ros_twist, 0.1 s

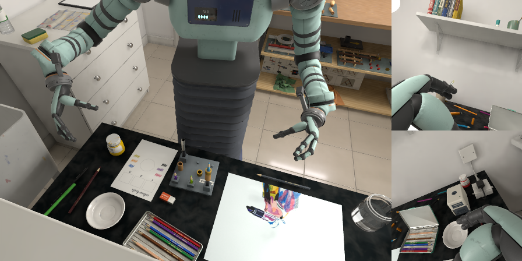R 419 -332 990, 27 86 -43, 79 -46 -42, 81, tips 13 -10 103, 18 89 104, 3 90 105. L 396 211 947, 46 -82 -34, -87 -34 -36, 81, tips 13 10 103, 18 -89 104, 3 -89 105. Base. Camera 815 15 1457, -65 -8 -75, -12 99 0

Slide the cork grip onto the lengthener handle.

right_twist: {linear: {x: -0.002, y: -0.002, z: -0.024}, angular: {x: 0.00, y: 0.00, z: 0.00}}
right_gripper: {position: 0.081}
right_thumb: {thumb_x: 0.000, thumb_y: 0.000, thumb_z: 0.000}
right_index: {index_x: 0.000, index_y: 0.000, index_z: 0.000}
right_middle: {middle_x: 0.000, middle_y: 0.000, middle_z: 0.000}
left_twist: {linear: {x: 0.002, y: -0.004, z: 0.008}, angular: {x: 0.00, y: 0.00, z: 0.00}}
left_gripper: {position: 0.081}
left_thumb: {thumb_x: 0.000, thumb_y: 0.000, thumb_z: 0.000}
left_index: {index_x: 0.000, index_y: 0.000, index_z: 0.000}
left_middle: {middle_x: 0.000, middle_y: 0.000, middle_z: 0.000}
cmd_vel: {linear: {x: 0.000, y: 0.000}, angular: {z: 0.00}}
